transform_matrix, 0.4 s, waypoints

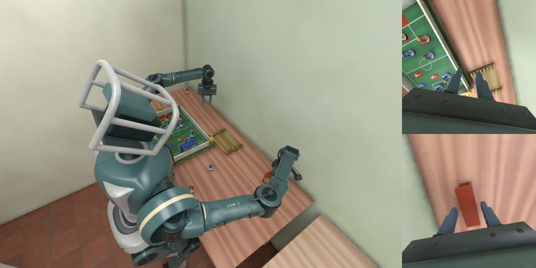R 622 -221 72, 0 0 -100, -99 -15 0, 53. L 572 361 216, 0 0 -100, 80 -60 0, 32. Base. Camera 8 -433 925, 38 58 -72, 84 -54 1
right matrix: 0.153 -0.988 -0.003 0.622 -0.988 -0.153 0.005 -0.221 -0.005 0.002 -1.000 0.072; gripper: 0.053
left matrix: 0.601 0.799 -0.001 0.572 0.799 -0.601 -0.004 0.361 -0.004 0.001 -1.000 0.216; gripper: 0.032
base: 0.000 0.000 0.000

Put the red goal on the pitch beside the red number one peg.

right matrix: 0.155 -0.988 -0.002 0.621 -0.988 -0.155 0.002 -0.220 -0.002 0.002 -1.000 0.059
